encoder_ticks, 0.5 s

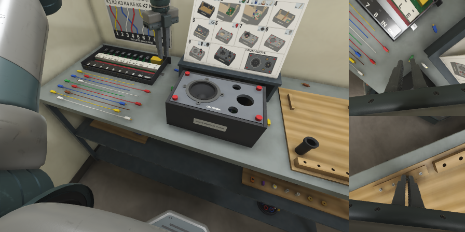R joints 105 81 -110 110 -90 84 -121, 482 -526 836, 0 0 -100, 50 87 0, 7. L joints 115 34 -117 74 113 -84 91, 712 290 980, 0 0 -100, 84 -54 0, 20. Torso joints 603. Base. Camera 127 25 1324, 60 22 -77, 34 -94 0
3239,2965,794,3297,1028,3002,668,7,3355,2437,719,2893,3335,1089,3086,20,603,0,0,2048

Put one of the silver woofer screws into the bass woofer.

3307,2965,798,3303,1057,3066,655,0,3363,2473,717,2910,3326,1083,3068,20,601,0,0,2048
